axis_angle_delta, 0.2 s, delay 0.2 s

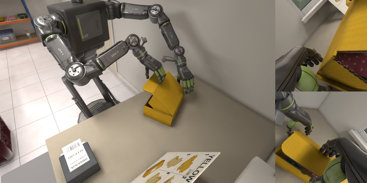R 553 28 982, 12 2 -99, 97 21 12, 68, tips 15 6 125, 21 91 126, 4 87 125, -13 92 122, -28 92 108. L 676 154 878, 19 -15 -97, -77 59 -24, 65, tips 15 -6 124, 22 -86 126, 5 -86 126, -13 -88 122, -27 -90 109. Base. Camera 873 -530 1460, -46 58 -67, 79 62 0

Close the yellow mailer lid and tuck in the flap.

right position: -0.9 -0.3 0.1; rotation: -0.19 0.96 0.22 5.0; gripper: 8.9; thumb: 0.1 -0.9 -0.1; index: 0.0 0.6 0.0; middle: 0.1 1.8 -0.1; ring: 0.0 0.4 0.0; little: 0.0 0.3 -0.1
left position: 1.9 0.2 -1.6; rotation: 0.45 0.78 -0.43 4.2; gripper: 6.0; thumb: 0.0 0.0 0.0; index: 0.5 1.0 0.0; middle: -0.1 -0.2 -0.1; ring: 0.0 0.0 0.0; little: 0.0 0.0 0.0
base: 0.0 0.0 -0.1
